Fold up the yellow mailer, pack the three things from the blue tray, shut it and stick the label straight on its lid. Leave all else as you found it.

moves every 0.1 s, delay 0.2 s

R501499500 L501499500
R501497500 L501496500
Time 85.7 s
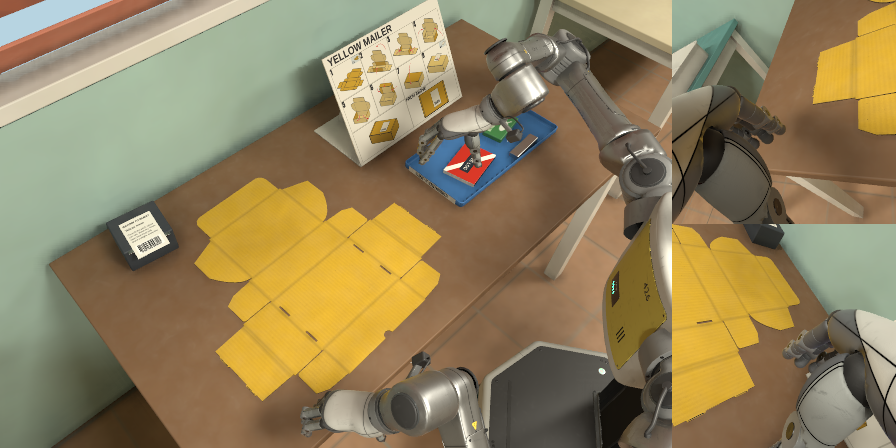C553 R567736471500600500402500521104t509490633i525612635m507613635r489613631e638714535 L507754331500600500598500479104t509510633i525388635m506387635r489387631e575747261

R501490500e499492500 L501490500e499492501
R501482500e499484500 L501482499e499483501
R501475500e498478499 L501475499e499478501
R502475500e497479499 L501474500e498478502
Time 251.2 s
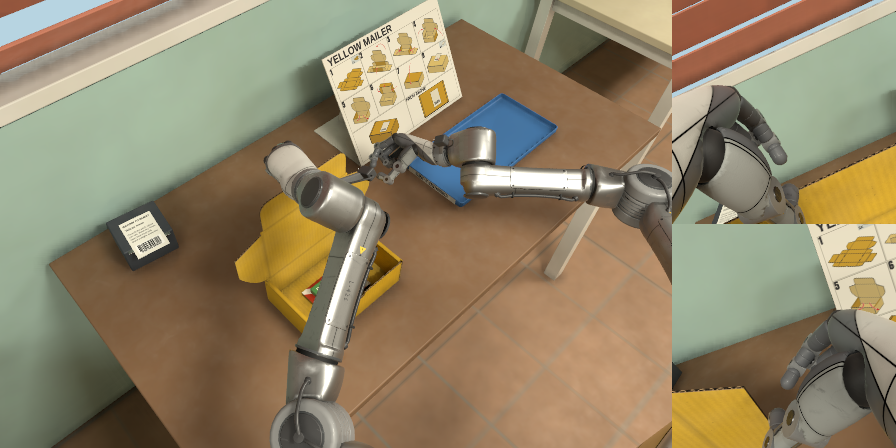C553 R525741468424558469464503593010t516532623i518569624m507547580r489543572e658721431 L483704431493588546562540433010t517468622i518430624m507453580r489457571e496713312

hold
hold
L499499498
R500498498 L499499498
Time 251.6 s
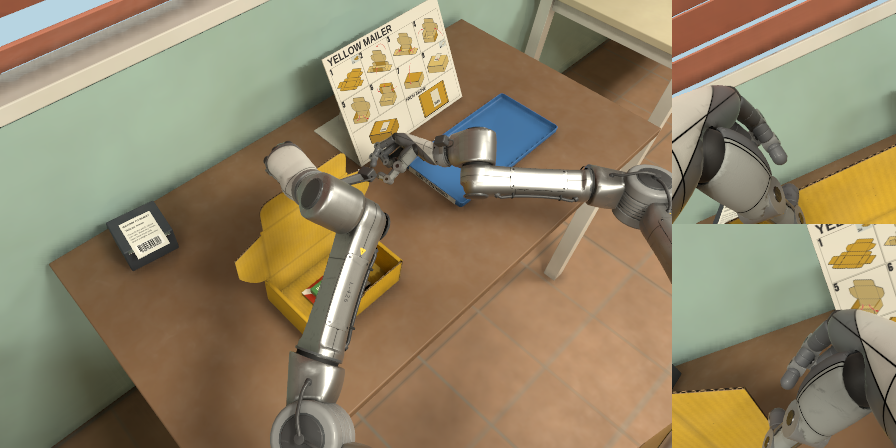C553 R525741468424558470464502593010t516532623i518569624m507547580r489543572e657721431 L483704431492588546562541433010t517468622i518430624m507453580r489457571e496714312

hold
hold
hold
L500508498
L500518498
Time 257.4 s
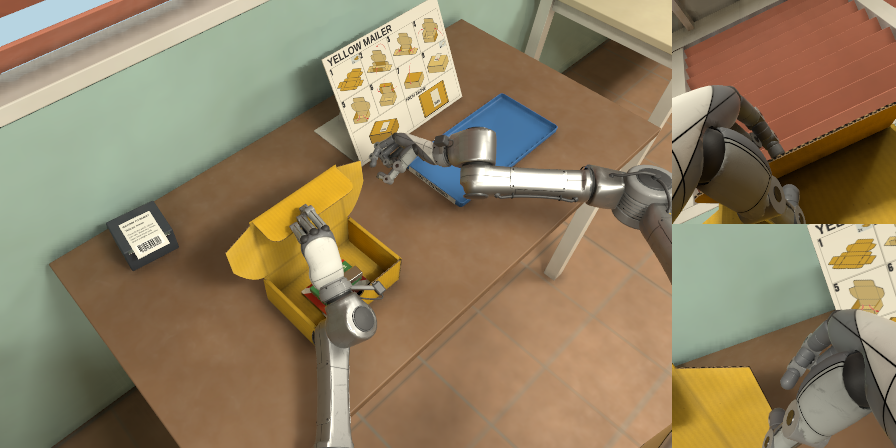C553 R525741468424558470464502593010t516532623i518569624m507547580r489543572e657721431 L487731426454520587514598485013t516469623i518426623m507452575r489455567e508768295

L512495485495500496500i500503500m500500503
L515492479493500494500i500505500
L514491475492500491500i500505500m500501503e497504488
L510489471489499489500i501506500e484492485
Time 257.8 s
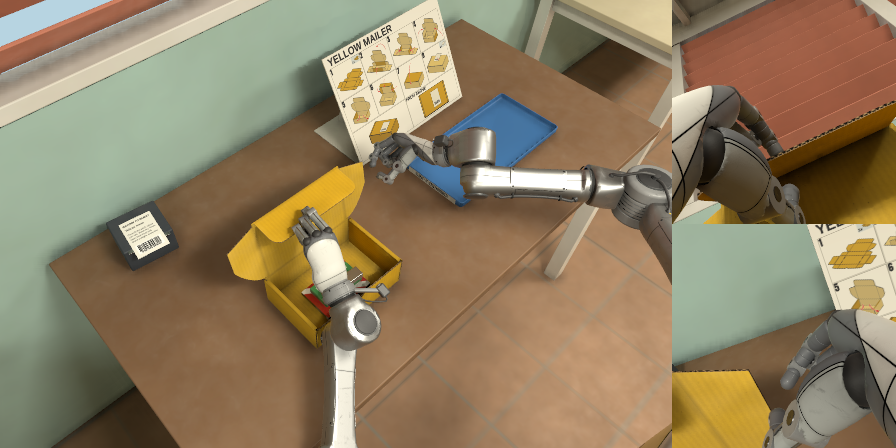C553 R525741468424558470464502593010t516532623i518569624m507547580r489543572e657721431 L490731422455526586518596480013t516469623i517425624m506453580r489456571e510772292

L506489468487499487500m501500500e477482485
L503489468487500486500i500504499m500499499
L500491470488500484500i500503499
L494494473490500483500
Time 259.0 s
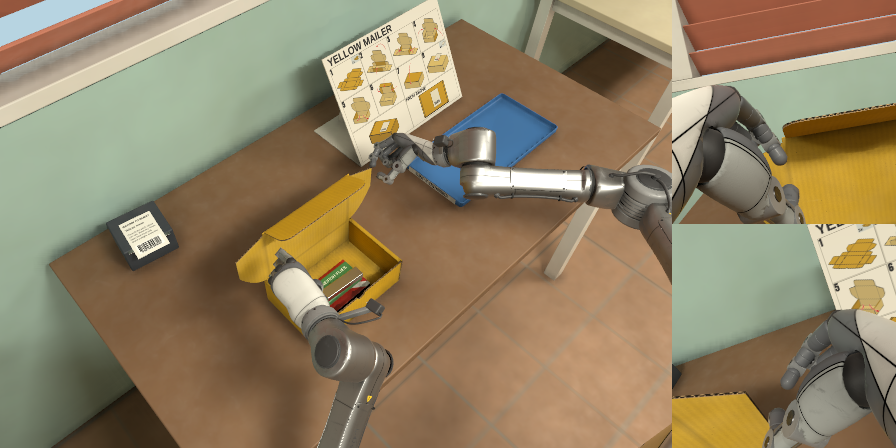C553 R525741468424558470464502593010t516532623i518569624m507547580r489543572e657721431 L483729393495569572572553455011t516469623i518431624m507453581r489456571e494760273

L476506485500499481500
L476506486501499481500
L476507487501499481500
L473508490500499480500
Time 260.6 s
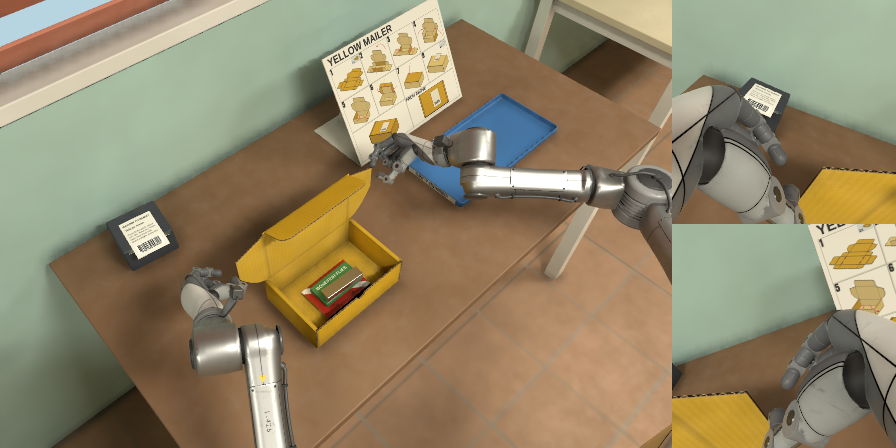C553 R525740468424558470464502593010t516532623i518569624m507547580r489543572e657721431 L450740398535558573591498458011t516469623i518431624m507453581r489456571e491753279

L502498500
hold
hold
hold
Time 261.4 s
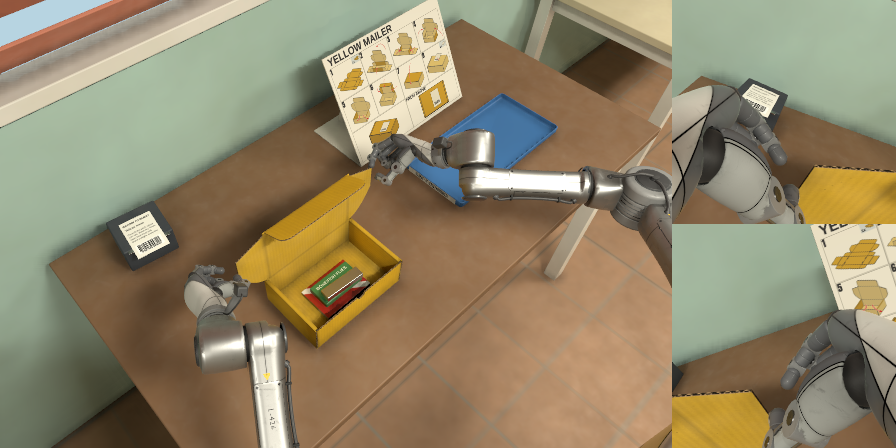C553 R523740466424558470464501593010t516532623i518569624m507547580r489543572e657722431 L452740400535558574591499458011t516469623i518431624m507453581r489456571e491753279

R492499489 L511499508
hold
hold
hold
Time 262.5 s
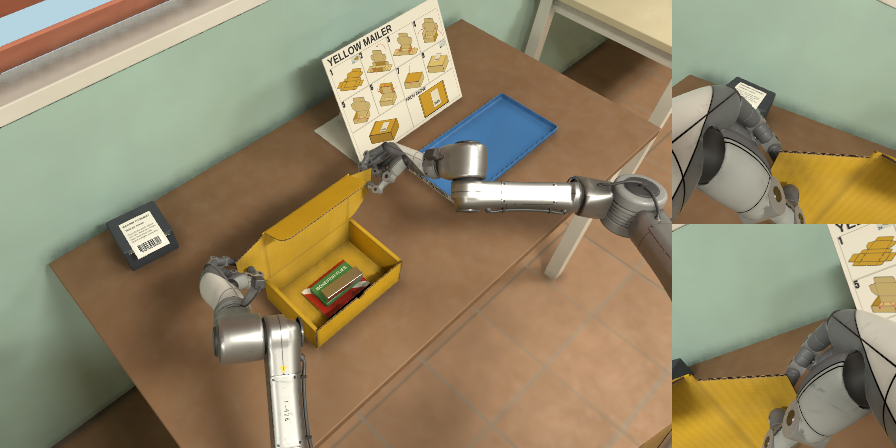C553 R519741461423557471464498593010t516532623i518569624m507547580r489543572e653727430 L457740404534557575591501458011t516469623i518431624m507453581r489456571e494756283

Rt501503500i500498500 Lt500498500i500502500
Rt501506500i500495500 Lt501494500i500505500
Ri500495500
Rt501506500i500495500 Lt501494500i501505500
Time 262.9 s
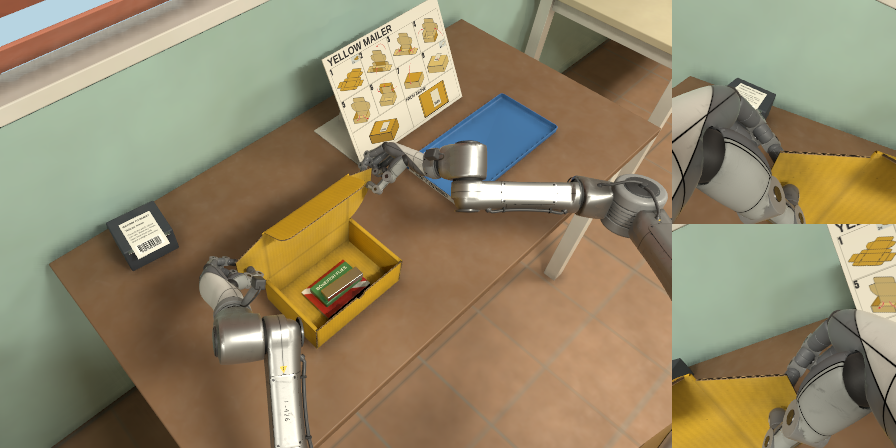C553 R519741461423557471464498593009t517533623i518568624m507547580r489543572e653727430 L457741404534557575591502458009t517468623i518431624m507453581r489456571e494756283

Rt501506500i501495500 Lt501494500i501505500
Rt501506500i501495500 Lt501494500i501505500
Rt501506500i501494500 Lt501494500i500505500
Rt501505500i500494500 Lt501495500i500505500
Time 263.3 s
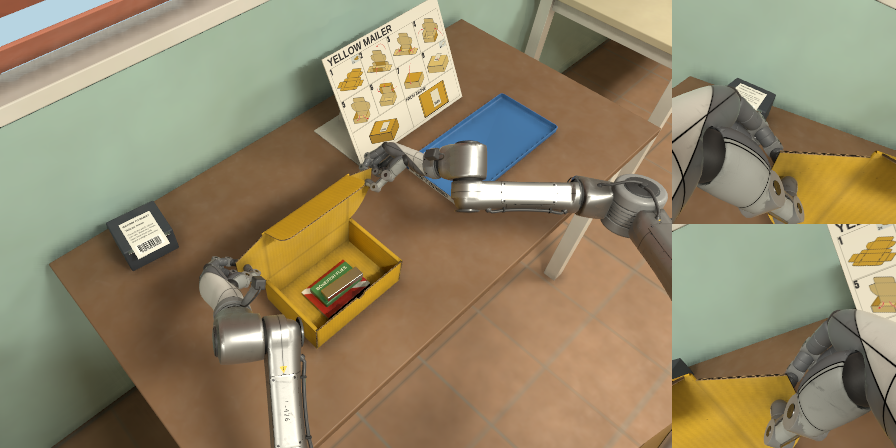C553 R519741461423557471464498593000t518541623i519561624m507547580r489543572e653727430 L457740404534557575591502458000t518459623i519438624m507453581r489456571e494756283

R501499497501502500500t501506497i501495497r500500499 L502499498500499500500t500499500i500503500
R504500491500508500500t502516492i503485490m500500497r500500497 L508500495500493500500t501489495i502511494m500500498r500500499
R507500485500514500500t503526485i505477482 L514500491500487500500t502479489i504520486m500500496r500500497
R508499482500515500500t504528484i506474481m500500496r500500497e498519495 L518499490500485500500t503472484i506526480
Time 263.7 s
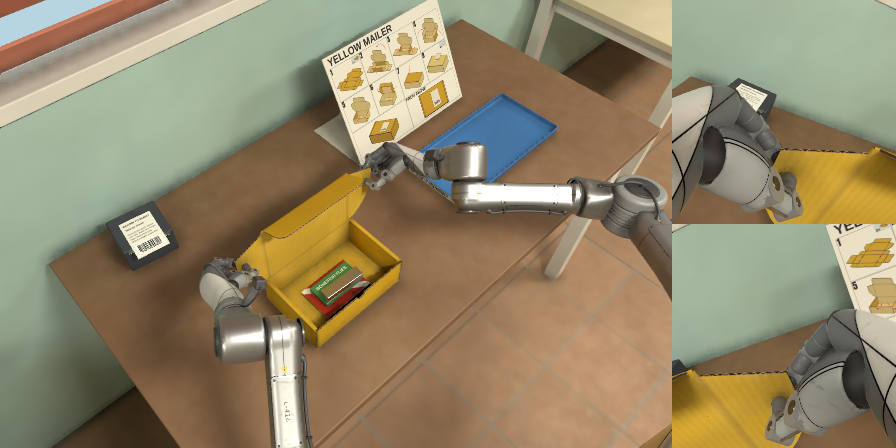C553 R519741460422557475469498595000t518543623i519559624m507547580r489543571e654729430 L458741404531557576592502461000t518457623i519440625m507453580r489456571e495757283

R507499481500513501500t503528484m500500497r500500497e496514496 L519499492501487500500t503473484m500500497r500500497
R504499480500510501500t503527485i505475483m500500497r500500497 L520499495501490499500t503473485m500500497r500500497
R500499479500509501500t503527485m500500497r500500497 L521499497500491500500t503473485i505525482m500500497r500500497
R497499478500507500500t503527485m500500497r500501497 L522499501500493500500t503473485i505525483m500500497r500500497e510507510
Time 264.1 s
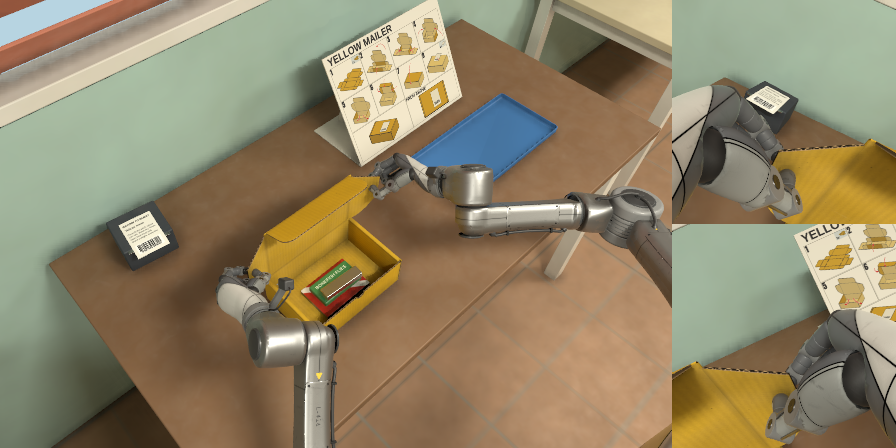C553 R523741454418557491487498599000t519545622i519558623m507547575r489543567e654735428 L464741400516556581598501479000t519455622i520442623m507453576r489456567e500765283

R495499479500506500500t503527485m500500497r500501497 L521499503500495500500t503473485m500500497r500499497e508505510
R495499485t503526485m500500497r500501497 L514499503500497500500t503473485m500500497r500499497
Rt503526484m500500497r500501497 Lt503473485m500500497r500499497
Rt503526484m500500497 Lt503474484m500500497r500499497
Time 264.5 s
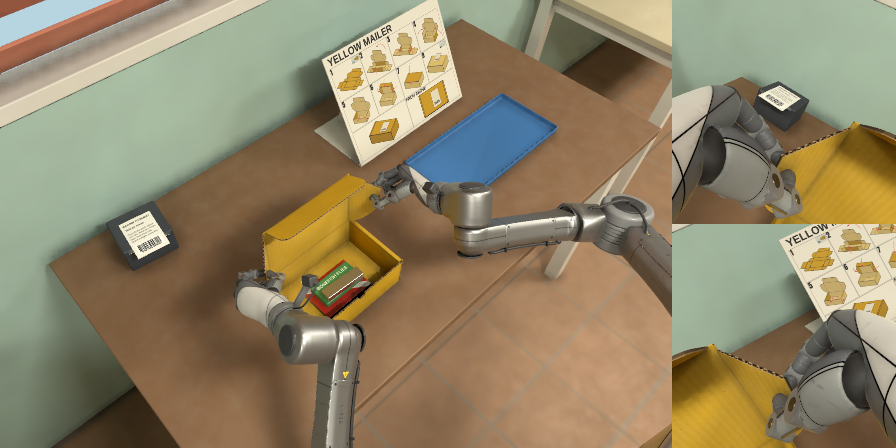C553 R522741448417556499497498600000t519545623i519559623m507547572r489544563e650738427 L470741400508556582599501489000t519455622i519441623m507453572r489455563e503768286

Rt503526484m500501497r500501498 Lt503474484m500499497
R497499493t502521489i504480488m500501499r500501499 L506499503t502480489i504521488m500499499r500499499
R496498490500499500500t500507497i501492497m500500501r500500501 L509498503500501500500t500493497i501508497m500500501r500500501
R496498487500500500500t500499500i500499500 L512498503500500500500t500501500i500500501
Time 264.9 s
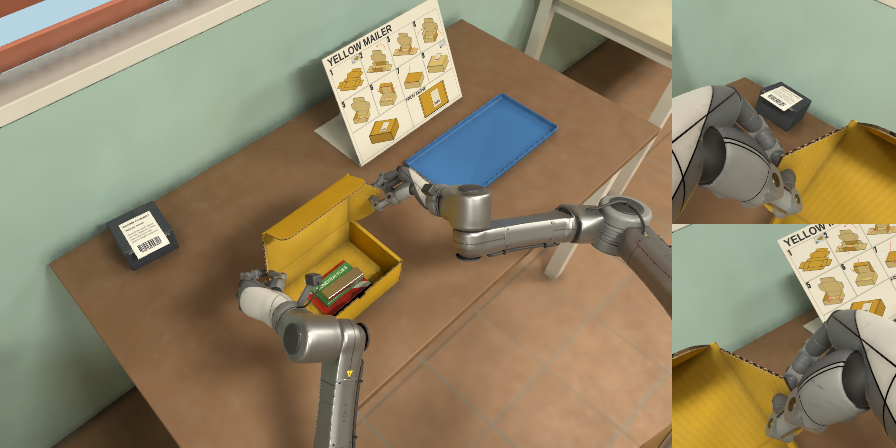C553 R522741448417556499498498600000t519545623i519559623m507548568r489546561e650738427 L470741400508557582599501490000t519454622i519440623m507452569r489454561e504768287

R496498487500500500500i500500499r500499501 L513498503i500500499r500501501
R496499488500500500500t500500499i500500499 L512498502500500500500t500500499i500500499
R496499488t500500499 L511498502t500500499i500501499
R496499488t500498499i500500499 L511498503t500502499i500500499
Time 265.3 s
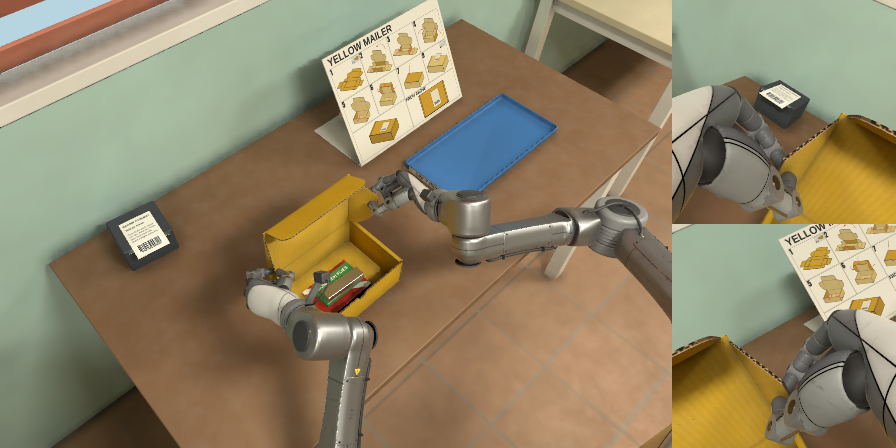C553 R521741444417556500499498600000t518543623i519563624m507547570r489545562e647739426 L474740401507557582600501491000t518457623i519437624m507452570r489455562e505769288

R496499489t499492499i500503499m500499503r500499503 L511499503t499508499i500496499m500501503r500501503
R496499489t498488499i499507499m500500506r500499506 L511499503t498512499i499493499m500500506r500501506
R496499489t498485498i499510499m500500507r500499506 L510499503t498514499i499490499m500500507r500501506
R495499490t499492499i499508499m499500507r500500506e492499499 L510498504t499507500i499492499m500500506r500501506
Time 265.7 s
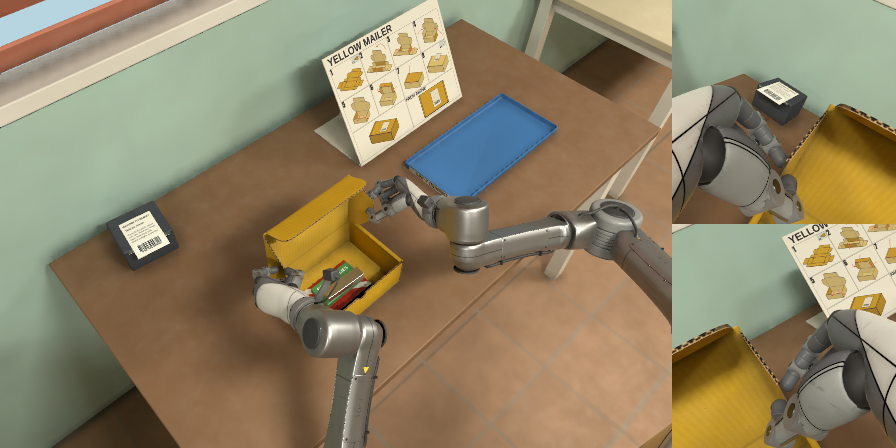C553 R520741440417556500499498600006t517536622i518569624m507547572r489544564e645740426 L478740402507556582600501491006t517464622i518431624m507453573r489456564e507770290

R490499489500500500500t500498500i500505499r500500504e487499498 L512499509i500495499m500500504
R485499487t500502501i500501500e481500496 L514499515t500499500m500500503r500500503
R481500488i500499500m500500501e478501495 L513500518t500499500i500501500
R481500491i500497500r500500501 L511499518i500502500
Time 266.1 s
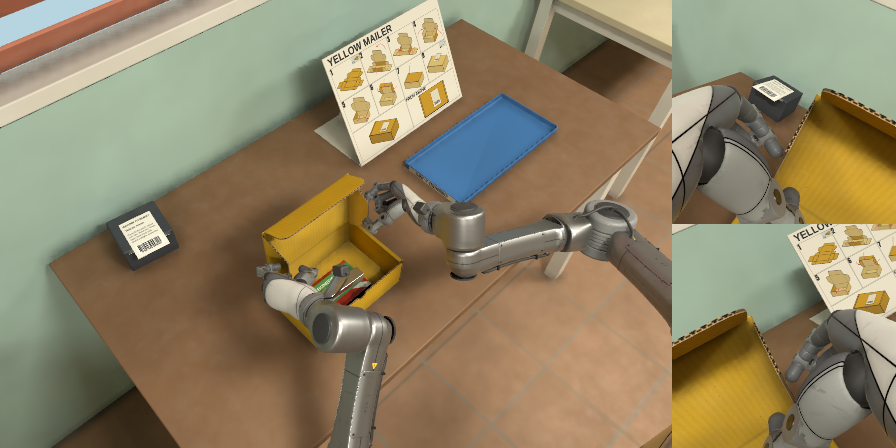C553 R517740437417556500499498600019t516528622i517579623m506547579r489544570e643740425 L482740404507556582600501491018t516471622i517421623m507453579r489457570e508770292

R487499494t500501500i500496501 L507499512i500503500
Ri500496501 Li500504500
Ri500496501 Li500504501
Ri500496500 Li500504501
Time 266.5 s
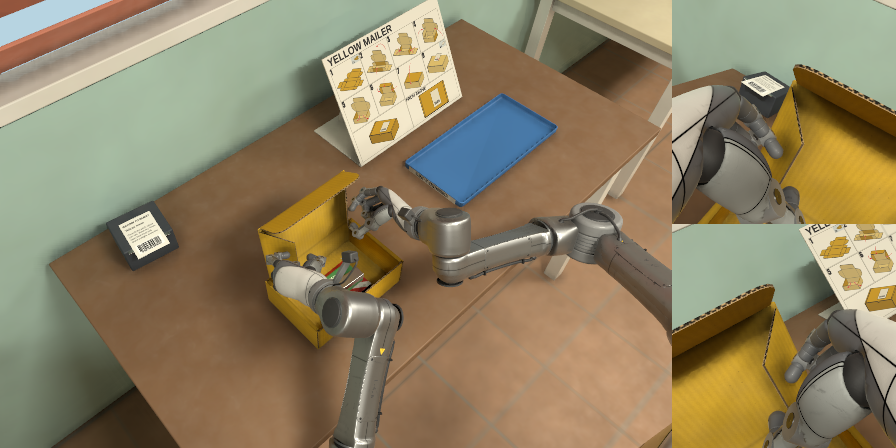C553 R510741434417556500499498600016t516529622i517576624m507547580r489544571e635740423 L485740410507557582600501491016t516471622i517423623m507453580r489456571e511768298

hold
R501499500t500498500i500500499 L500500499t500503500i500499500
R511500503500495500500t499494500i499505500m500500501 L496500489500505500500t499506500i499494500
R524500507500488500500t499491500i499510500 L490500477500512500500t499510500i499489501e482501469
R528499511500483500500t499491500i499512502 L486499473500517501500i499488502e476497461
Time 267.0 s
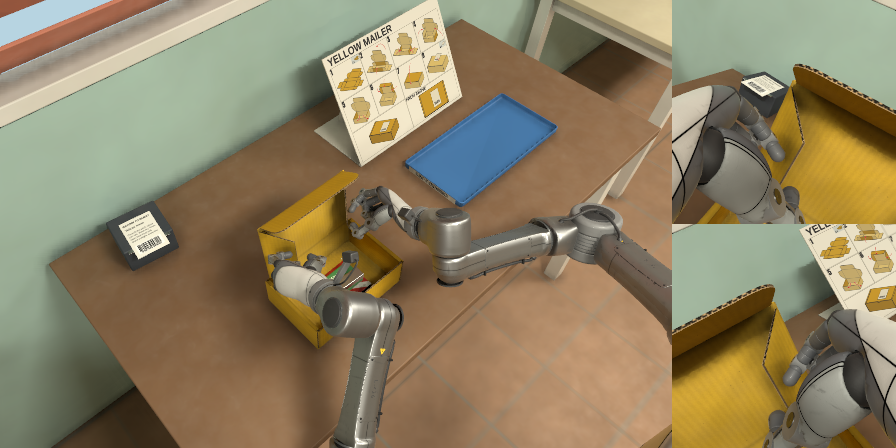C553 R511740434417556500499498600015t516529622i517574624m507547580r489544571e635740423 L485740410507557582600501491015t516471622i517426624m507453580r489456571e511768298

R524498513500481499500i499511502 L484498476500519501500i499490502e475491462
R518498516501481497500i500505502 L482498482498519501500
R514498518501481494500i500499500 L481499486494518501500i500501500
R510497518502483491500i500496499 L481497490490516502500i501505499
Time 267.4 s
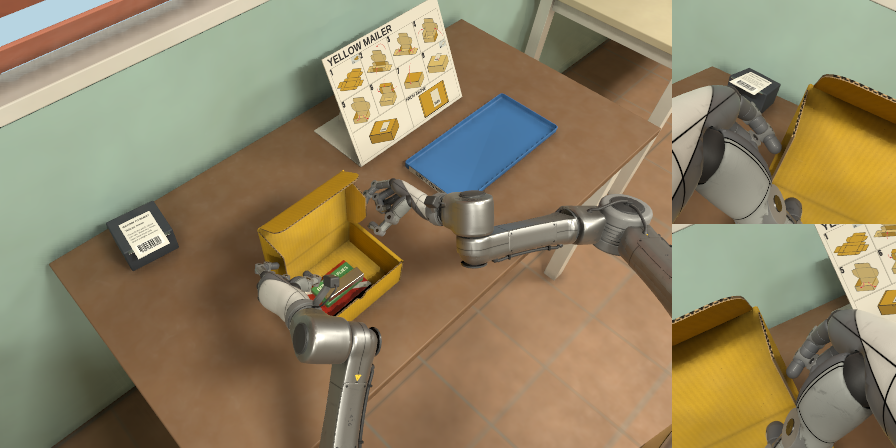C553 R521741438421558480475498597031t515519622i516587625m507547581r489544571e655734428 L480741400526557578594502467032t515480622i516412626m507453580r489456571e500766281

R508496518503486488500i500495498 L481496493488514504500i501506498
R505496518504487486500 L481496496487513505500i500504498
R503496518505487485500 L481496499486514506500
R498494517505486487500 L482495503488514506500
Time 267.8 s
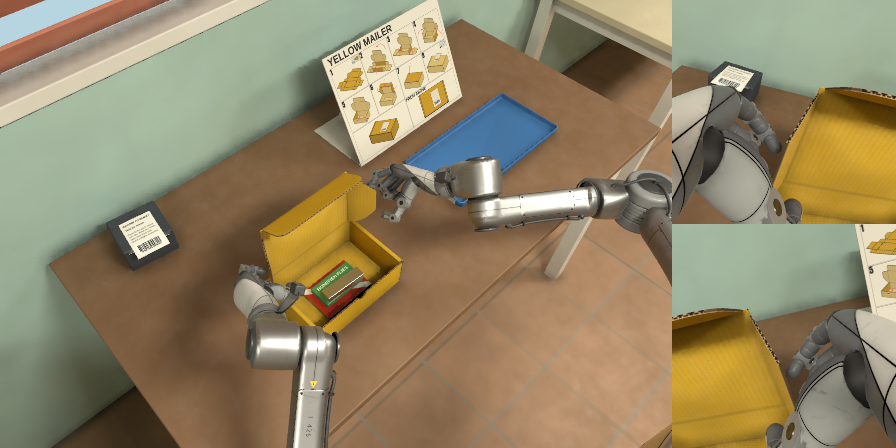C553 R525741445436569466453500588030t514519622i516583624m507547581r489544571e658717431 L473741397539569561585499447030t515481622i517416624m507453580r489456571e490752278

R494493517505485489500 L483494507490515506500
R490492515506484492500 L486492511493516507500
R487491512508484495500 L488491514496516508500
R488491507512487501500e477494498 L493491513502513511500
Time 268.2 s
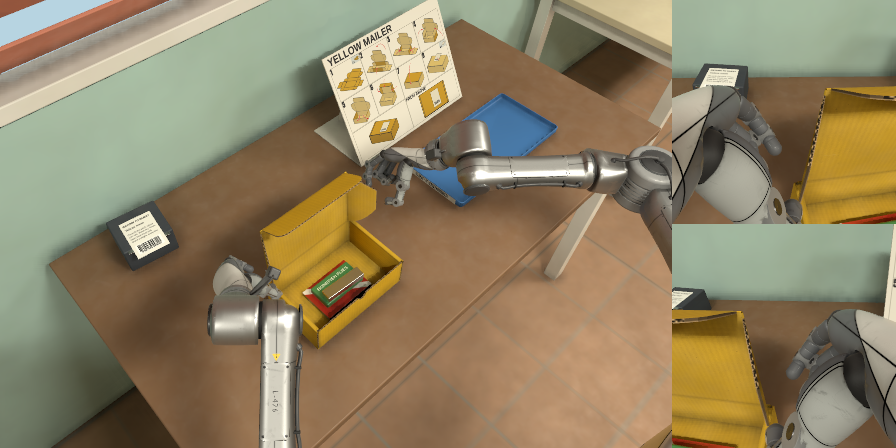C553 R524740453457580459436504577030t514519622i516583624m507547581r489544571e649706431 L465740398544581540571496430029t515481622i516418623m507453580r489456571e486737285

R491490503515491506500 L497490509507509514500
R495491499516494509500 L501490504510506515500
R497493497516496510500 L503493503512504515500
R496494497516496511500 L503494503513503515500
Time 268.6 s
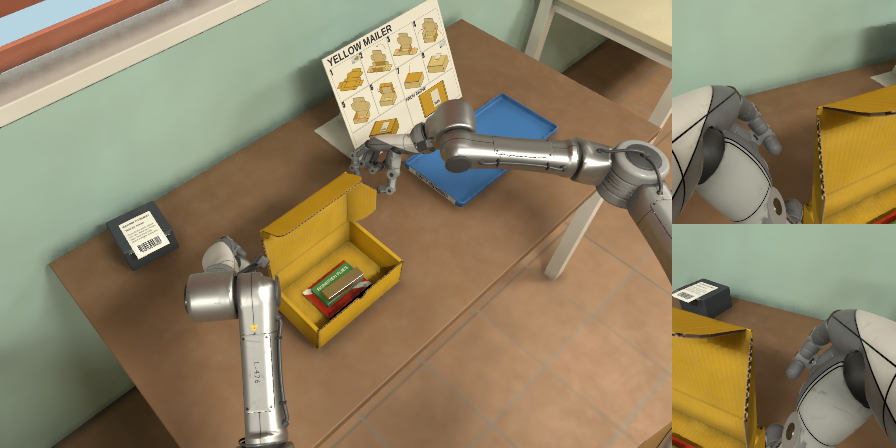C553 R520737456462586465424493565030t514519622i516583624m507547581r489544571e645704431 L462737403538586535558506419029t515481622i516418623m507453580r489456571e486732288

R496494497515496512500 L504494503513503514500
R497494496516496512500 L504493502513503514500
R498494495516497512500 L504493502513503515500
R497495495515497512500 L503494502513504515500
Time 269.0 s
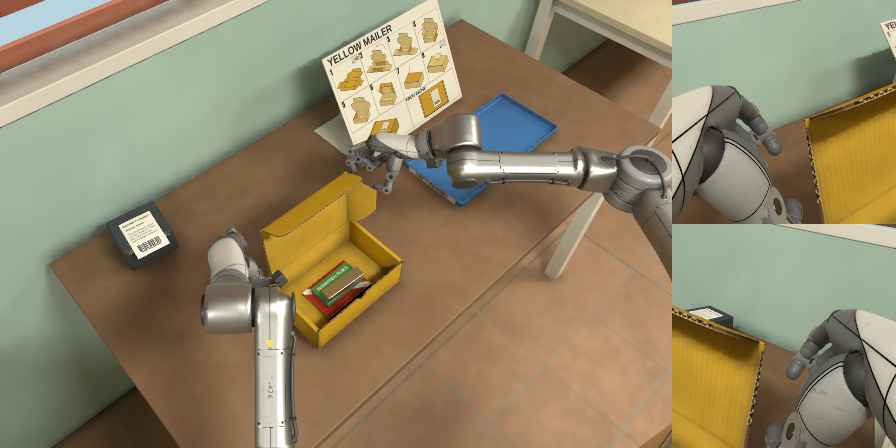C553 R518734456451585482423468556030t514519622i516583624m507547581r489544571e649709431 L463734405522585547550532419029t515481622i516418623m507453580r489456571e487739284

R497495496515496512500 L503495503513504514500
R496495497515496512500 L503495503513503514500
R497495497515496513500 L503495503513503514500
R497495496515496513500 L504495503513504514500
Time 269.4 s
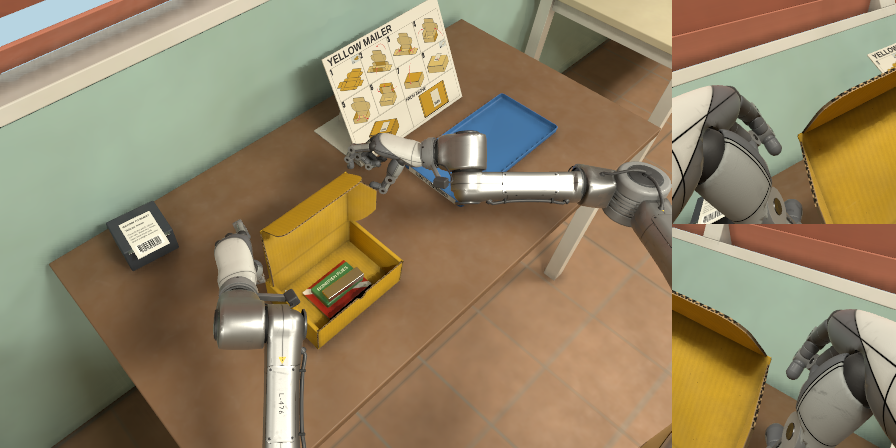C553 R516731456437578500429442539030t514519622i516583624m507547581r489544571e652723430 L463731407506577563534558426029t515481622i516418623m507453580r489456571e489747280

R497496497515497512500 L503495502513504514500
R498497497511498508500 L502496501510502510500
R499499498505499504500
hold
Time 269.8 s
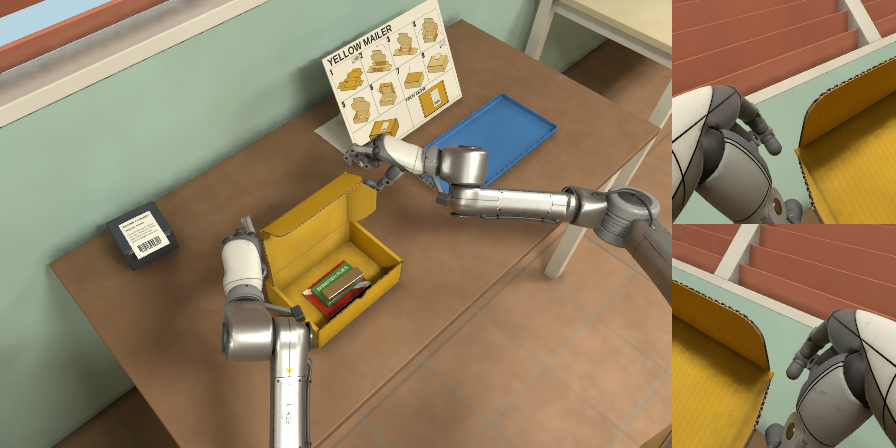C553 R514729455425565512438425522030t514519622i516583624m507547581r489544571e651737427 L463729409494565576517575436029t515481622i516418623m507453580r489456571e491753278

hold
hold
hold
R497498492 L508499503
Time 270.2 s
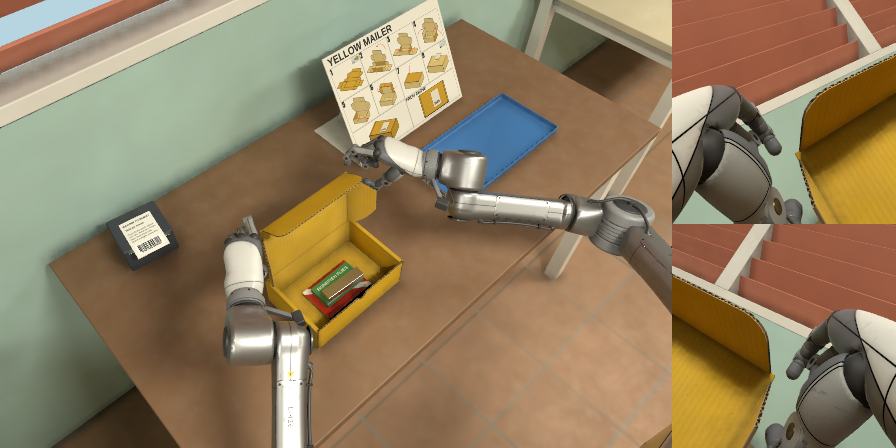C553 R513729455424563513439423520030t514519622i516583624m507547581r489544571e650738426 L463729409493563577516577438029t515481622i516418623m507453580r489456571e492753278

R494497485 L515499506
R494498482 L518499506
R497499482 L518499502
R504502481 L519501495
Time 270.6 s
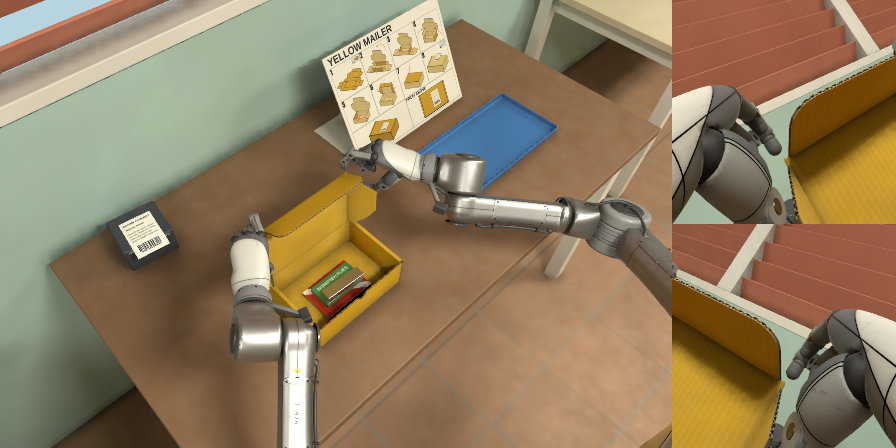C553 R511729451424563513439423520030t514519622i516583624m507547581r489544571e648740426 L468729411493563577516577438030t515481622i516418623m507453580r489456571e494755281

R512505481 L518505487
R516508481t500501500 L518508483500501500500
R516510482 L518511483
R514513483 L516512483
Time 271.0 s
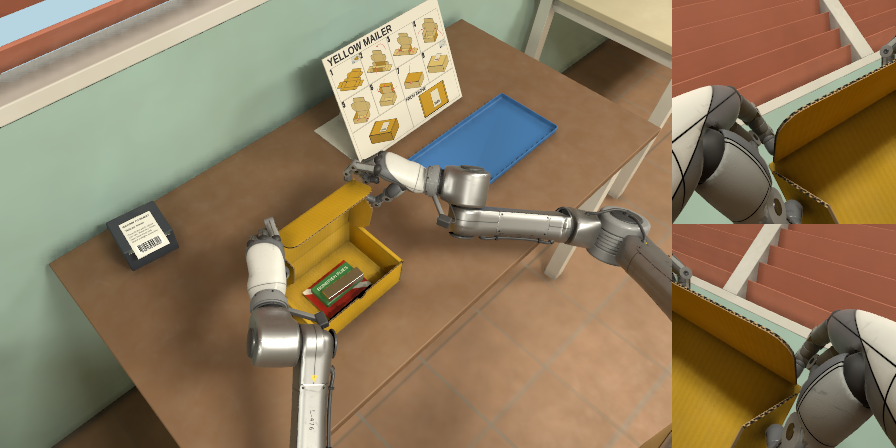C553 R515731444424563513440423520030t514518622i516583624m507547581r489544571e652746424 L475731407493563577515577438030t514481622i516418623m507453580r489456571e497761278

R513516484 L515515484
R513518485 L513517486
R512518486i500498499 L513518487i500501500
R510519488 L511519488
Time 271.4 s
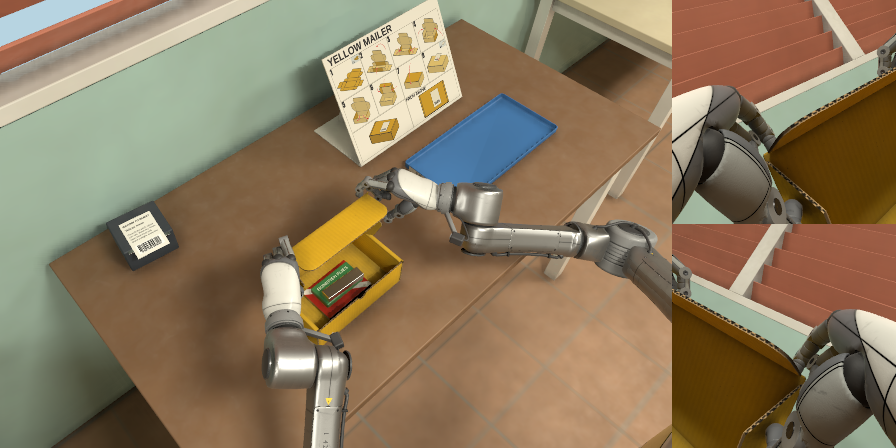C553 R521737437424563513439423520030t514519622i516584624m507547581r489544571e657753420 L481737401494563577515577438030t514481622i516417623m507453580r489456571e501769272

R508522490i500497499 L509521490
R506523493 L506523493
R505524495i500498500 L504524494
R504525497t500501499 L502525496
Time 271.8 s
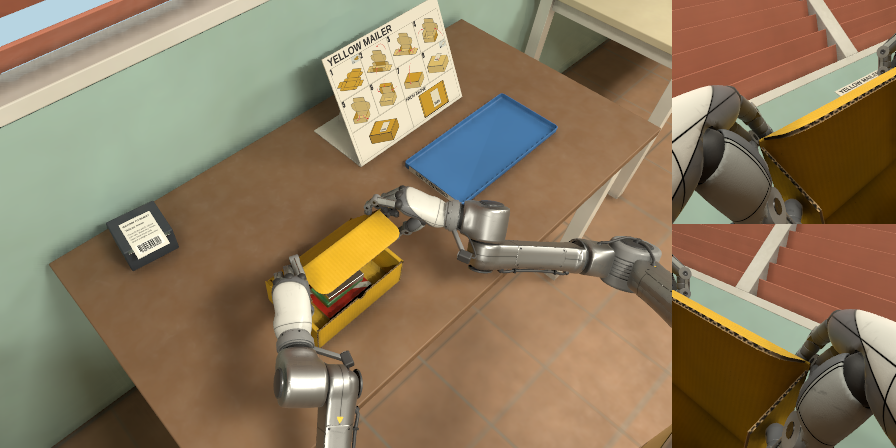C553 R524746433424563513440423520030t514519622i516583623m507547581r489544571e661761416 L485746397494563577515577438030t515481622i516417623m507453580r489456571e505775267

R502523498 L502523497
R501515499 L501515499
Ri500498500 Lt500499501
hold
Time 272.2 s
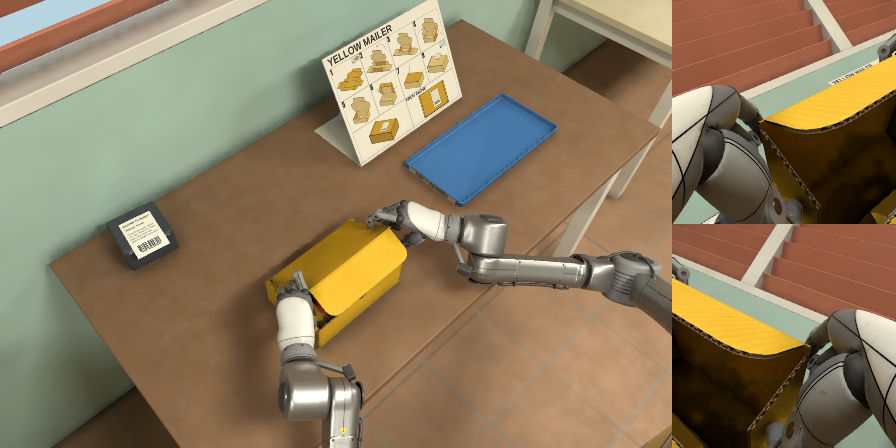C553 R525755433424563513439423520029t515520621i516583623m507547581r489544571e662767411 L485755396494563577515577438030t515481622i516417623m507453580r489456571e509779264

Rt500500501 L501499499
R501499500 L501500499
R503498502 L499504500497499497500
R506496505i500498500 L498508501495499495500t500500499
R508494507 L499508501496500497500
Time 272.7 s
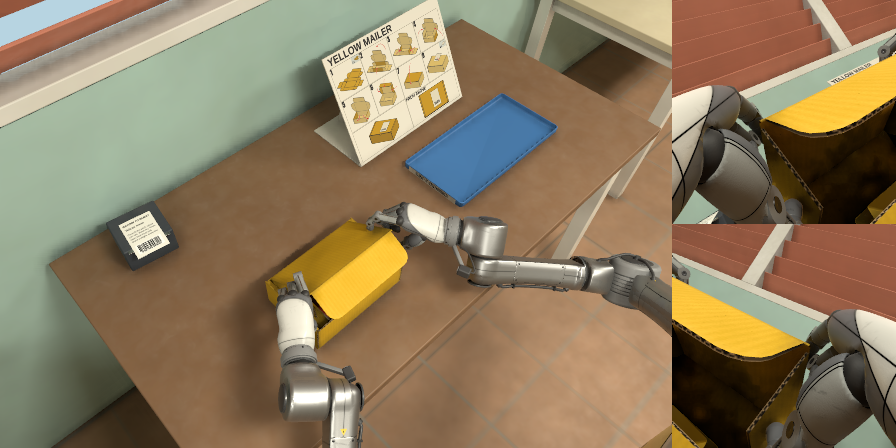C553 R525755433424563513439423520029t515519622i516582623m507547581r489544571e662767411 L485755396494563577515577438029t515480623i516417623m507453580r489456571e509779264

R509493507i500501500 L500507500498500499500
R508493506 L500506500t500501500
R509493503t500499500 L500507500i501503500
R515485490500503500500 L500507501i501504500
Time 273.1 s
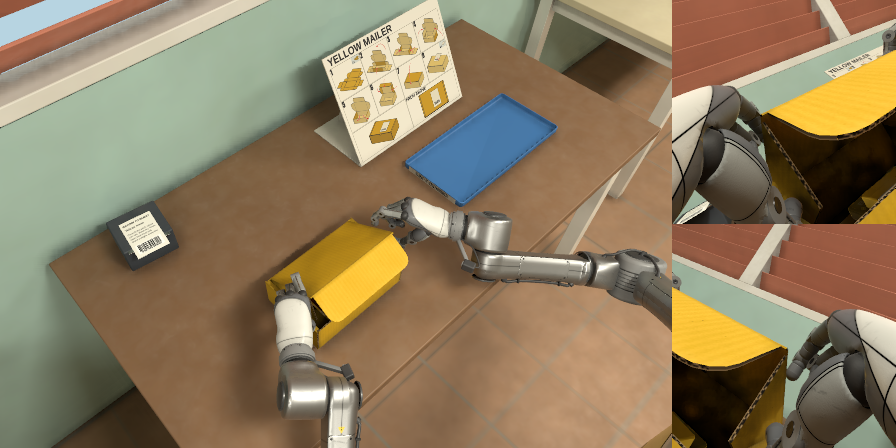C553 R529753436424563513439423520028t515520622i516581623m507547581r489544571e666764413 L485758396496567574519573434029t515479622i516415623m507453580r489456571e508778264

R522476475501506499500e513501498 Lt499504501i500505500
R523471464502508498500e510502498 Lt499505501
R518472461503509498500e499504497 Lt499506501i500505500
R501480459504511499500e475513493 Lt499506501
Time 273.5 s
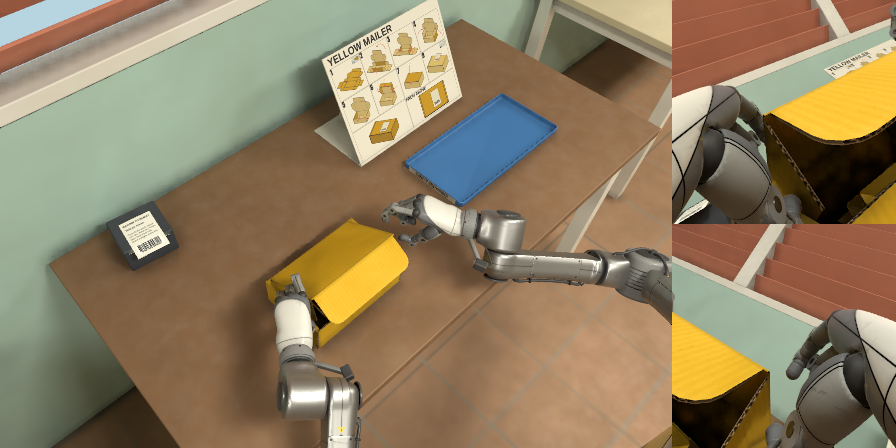C553 R536745430425564518440423523030t514519622i516582623m507547581r489544571e671764413 L485758396496568573519572434027t515478621i516416624m507453580r489456571e507778264

R483487457506512499500 Lt499507501
R469493458506512499500
R463497461506511499500 Li501504499
R462501465506510499500e438512477 Lt499507501
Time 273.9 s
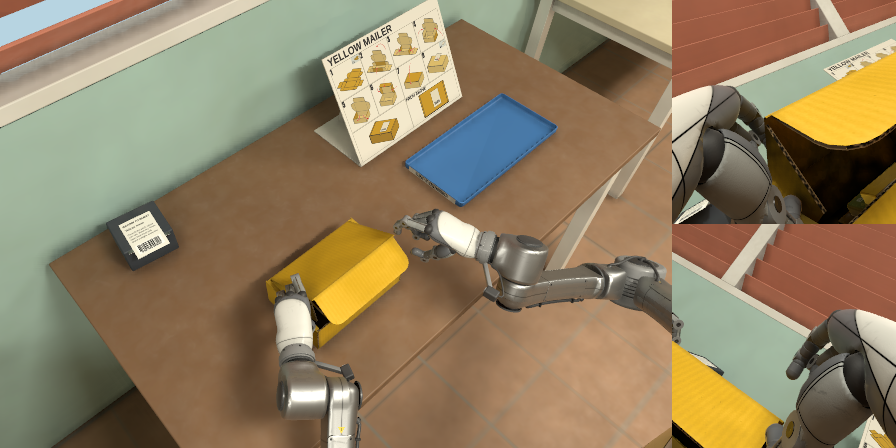C553 R535738414430563533443422527030t514519622i516582623m507547581r489544571e654771408 L485758396496568573519572434027t515478621i516417624m507453580r489456571e507778264

R464502468506508499500e446506478
R470504475e460504481 Li500504499
R476506481501502500500e472503485 Lt499508501
R480508486 Li500503499
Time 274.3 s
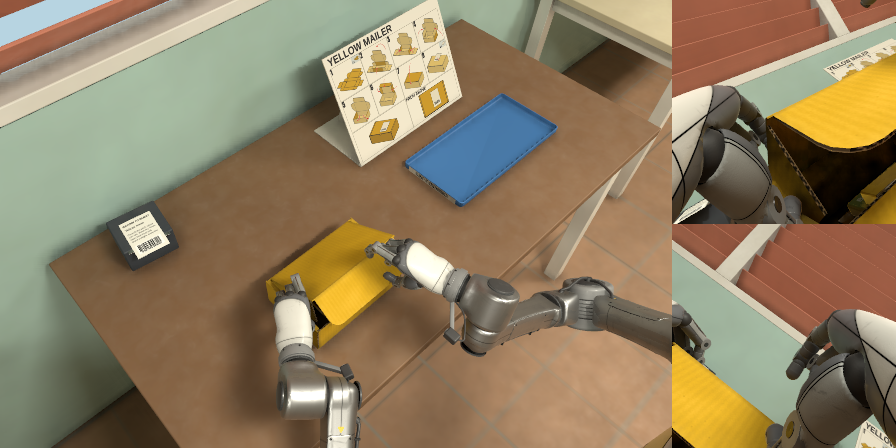C553 R519739400436561547446421528030t514519622i516582623m507547581r489544571e632775399 L485758396497568573519572433027t515478621i517418623m507453580r489456571e507778264

R482507488
R488504492
Lt499509501
hold
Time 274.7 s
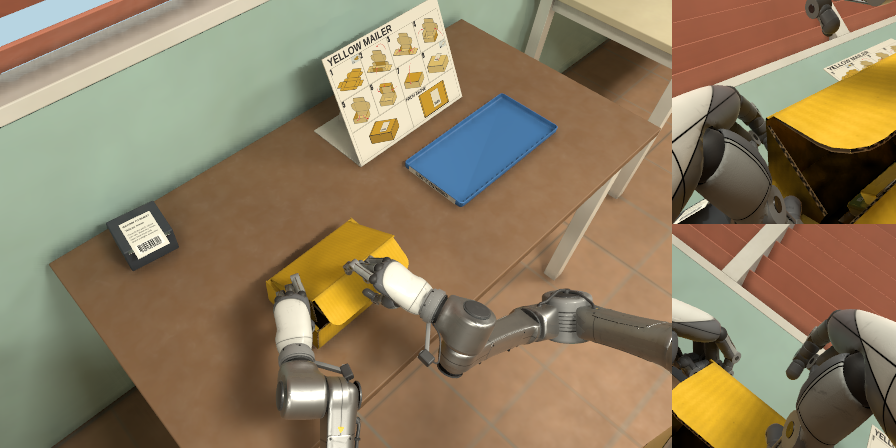C553 R511742394437561548446421528030t514519622i516582623m507547581r489544571e625776394 L485758396497568573519572433027t515479621i516418623m507453580r489456571e507778264

Li500503500
hold
hold
R501500501 Lt498509502i500502500
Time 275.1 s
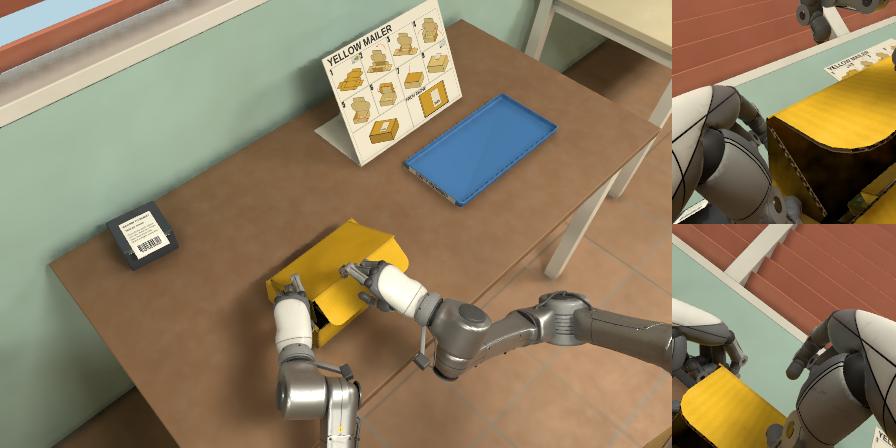C553 R510742394436561548446421528030t514519622i516582623m507547581r489544571e625776394 L485758396497568573519572433027t515479621i516418623m507453580r489456571e507778264

R501500502 Lt498510502
hold
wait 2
R497507500502500501500
R492514502503500502500 Lt498510501
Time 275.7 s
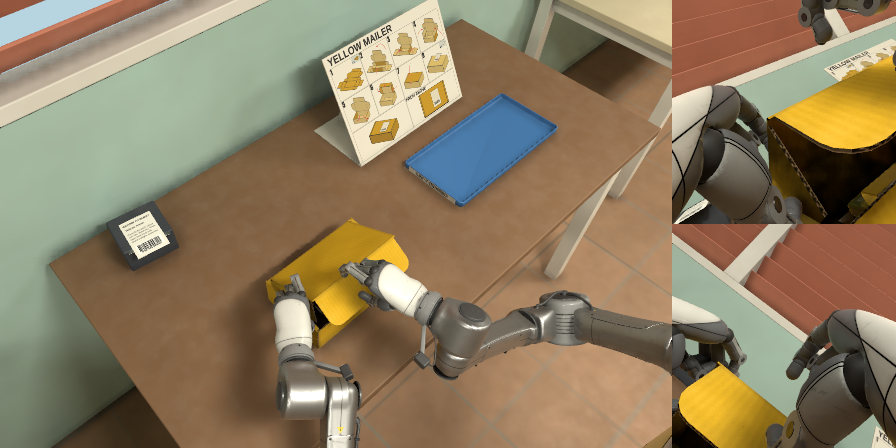C553 R511742395436561548446421528030t514519622i516582623m507547581r489544571e625776394 L485758396497568573519572433027t515479622i516418624m507453580r489456571e507778264

R490517506504500503500
R491516509504500503500e505504498 Li500501499
R492517510e505502499 Lt498511501
R493516510e503502499
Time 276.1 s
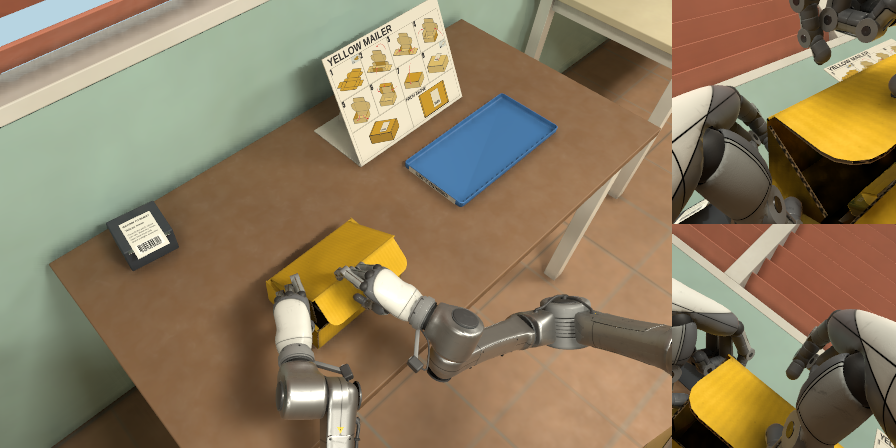C553 R507747396435556551448418525029t514519622i516582623m507547581r489544571e627778392 L485758396497568573519572433027t515479622i516418624m507453580r489456571e507778264

R495510506500500501500e501502499
R498504503 Li500499501
hold
Li500499501
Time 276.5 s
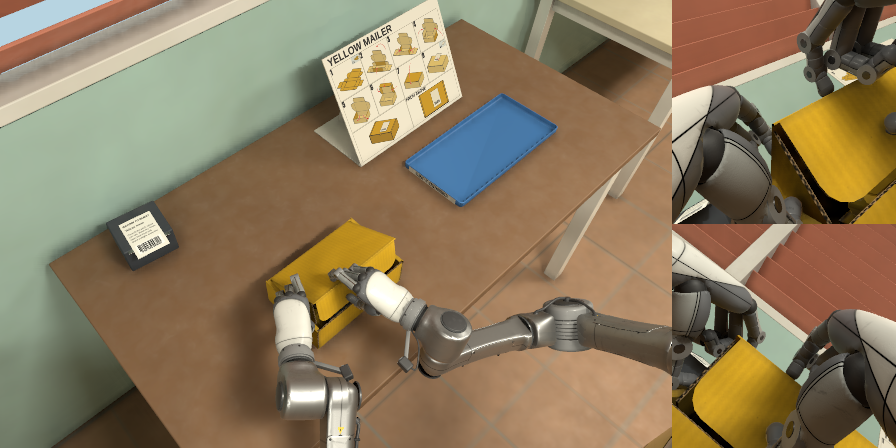C553 R505752399434555552449417524029t515519622i516582623m507547581r489544571e628779392 L485758396497568573519572433027t515479622i517419623m507453580r489456571e507778264

R500501501499500500500 Lt498512501
R500505502496500497500
R501509502493500494500
R501510500493500493500t500499501
R503510498493499493500 Lt498512501
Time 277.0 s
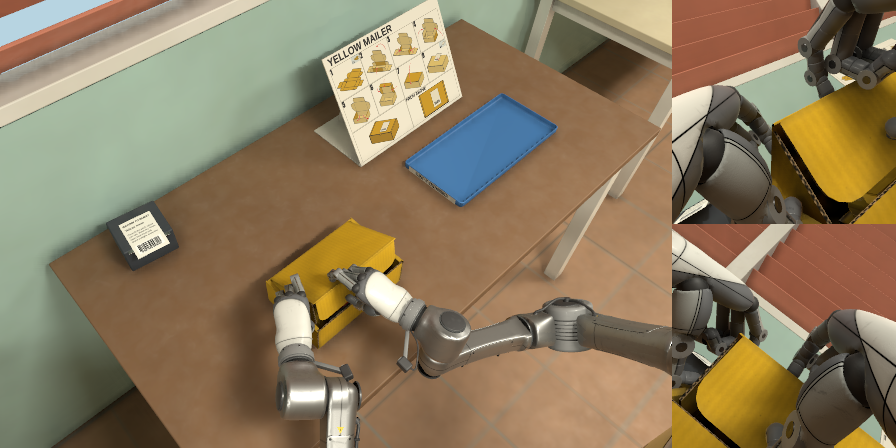C553 R505754399436559549447420527029t515519622i516582623m507547581r489544571e627779392 L485758396497568573519572433028t515479622i517418624m507453580r489456571e507778264

R505510496492499493500t500500501
R507508495491500492500m500501501 L502504501t498512501
R508508497492500491500t500501500e498496504 L499494497
R509507501493500492500i500497500e500494506 L495483492499498499500
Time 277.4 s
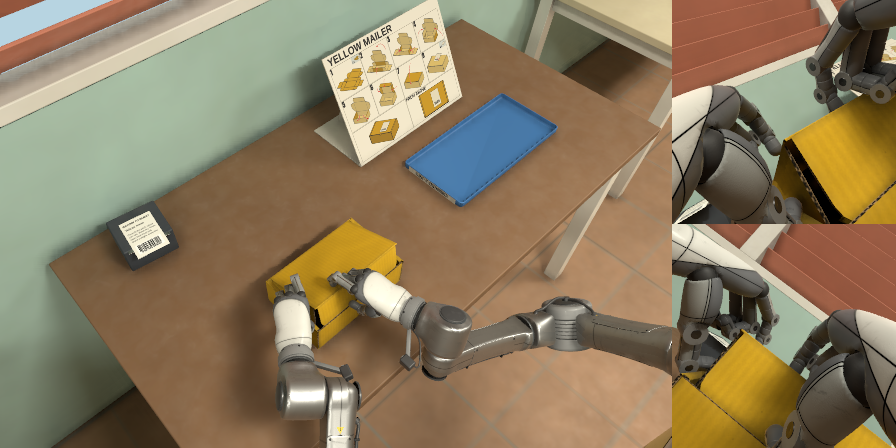C553 R506758397442570542439429535031t514518623i516584623m507547580r489544571e627779392 L484758396497568573519572433028t515480622i517418624m507453580r489456571e507778264

R509508504494500494500e503497505 L489475481495495497500
R508508504495500496500i500496500e505499503 L485471471491493495500t501495500
R507509504497500497500 L483473466489491494500t502491500
R507510505 L483476469489491494500t502491499
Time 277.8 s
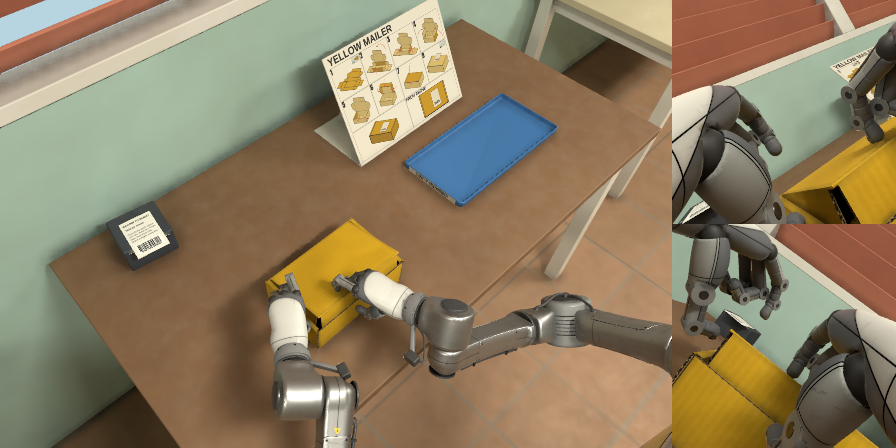C553 R510762398449579534433439541030t514519623i516584624m507547581r489544571e628778394 L481752390496572569524568431039t513491623i517418624m507453580r489456571e502773261

R505511504499501499500 L489485480493494496500
R503510503499501499500 L497493493
R502510502499500499500
R503507501499500499500
